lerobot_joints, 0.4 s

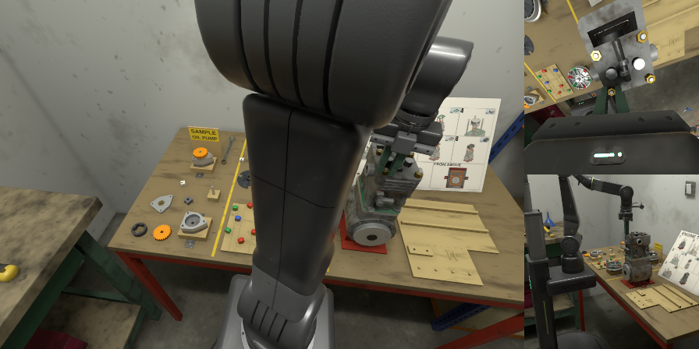R joints 24 7 97 0 77 170, 339 -199 1131, -1 0 -100, -25 -97 0, 12. Torso joints 474. Base. Head 9 46. Camera -90 11 1517, 69 11 -72, 15 -99 0
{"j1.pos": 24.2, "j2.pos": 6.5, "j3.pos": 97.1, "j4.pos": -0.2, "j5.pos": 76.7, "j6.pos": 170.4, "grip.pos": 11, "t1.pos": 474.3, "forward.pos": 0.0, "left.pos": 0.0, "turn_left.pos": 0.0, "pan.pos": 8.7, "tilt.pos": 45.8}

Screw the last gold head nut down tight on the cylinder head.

{"j1.pos": 24.0, "j2.pos": 6.2, "j3.pos": 97.5, "j4.pos": -0.4, "j5.pos": 75.9, "j6.pos": 170.6, "grip.pos": 25, "t1.pos": 474.3, "forward.pos": 0.0, "left.pos": 0.0, "turn_left.pos": 0.0, "pan.pos": 8.5, "tilt.pos": 45.7}
